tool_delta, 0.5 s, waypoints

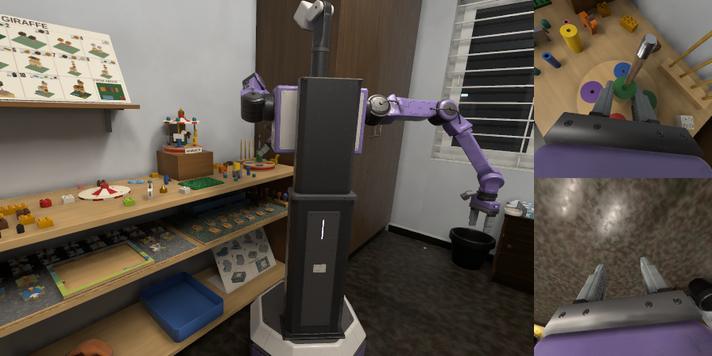R 925 468 1101, 0 100 0, -13 0 99, 60. L -32 253 1574, -71 70 -5, -6 1 100, 34. Base. Camera 1120, 1 24 97, 100 -3 0

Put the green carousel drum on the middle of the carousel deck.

R500500500 L487500512500500500520 B500500500
